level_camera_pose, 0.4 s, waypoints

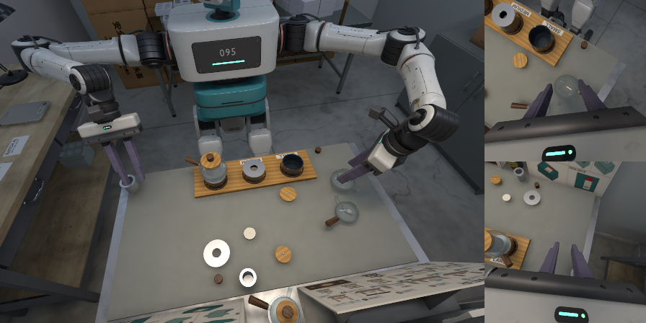R -320 498 336, 13 88 -45, -96 0 -28, 31. L 293 561 385, -26 94 22, 66 0 76, 66. Base. Camera 648, -4 79 61, 100 4 0
R420625334513588455404500472031 L573640346474594522566500576066 B500500500

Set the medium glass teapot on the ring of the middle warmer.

L573643346474594522566500575066
